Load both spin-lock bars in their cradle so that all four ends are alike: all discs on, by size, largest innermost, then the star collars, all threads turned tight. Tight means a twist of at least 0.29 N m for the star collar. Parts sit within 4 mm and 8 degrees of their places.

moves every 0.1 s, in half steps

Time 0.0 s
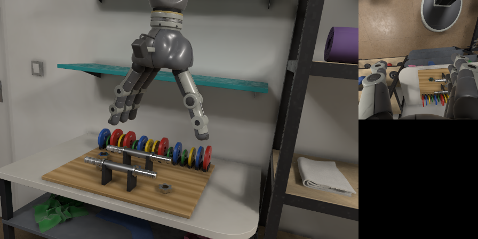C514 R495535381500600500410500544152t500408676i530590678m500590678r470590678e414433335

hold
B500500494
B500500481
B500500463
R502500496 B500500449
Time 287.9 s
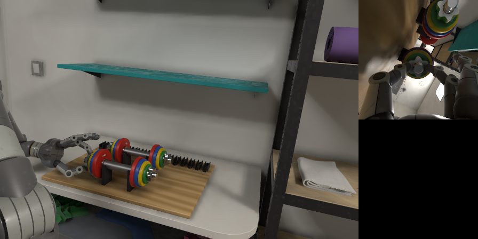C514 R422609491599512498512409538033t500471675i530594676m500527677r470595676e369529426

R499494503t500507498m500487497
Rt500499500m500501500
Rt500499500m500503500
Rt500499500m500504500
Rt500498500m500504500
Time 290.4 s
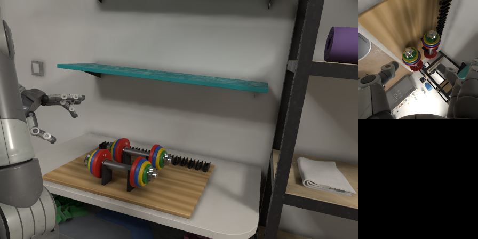C514 R397577494576563515540435565099t500437676i530625657m500560678r470624657e395505404

hold
hold
hold
hold
hold
R500500500498500501500
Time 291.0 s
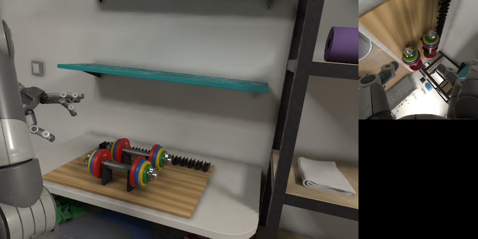C514 R396576494576563515541436565099t500437676i530625657m500560678r470624657e395505404

hold
R502500499500500500500
hold
hold
hold
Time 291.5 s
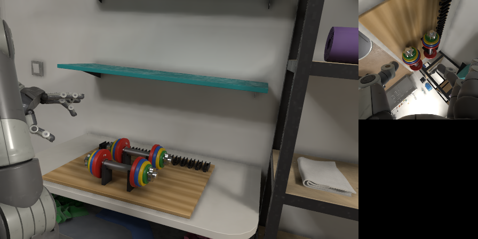C514 R396576494576563515541436565099t500437676i530625657m500560678r470624657e395505404

hold
hold
hold
hold
hold
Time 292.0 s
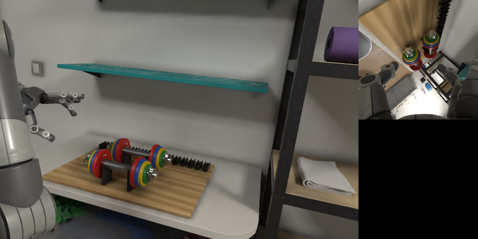C514 R396576494576563515541436565099t500437676i530625657m500560678r470624657e395505404

done
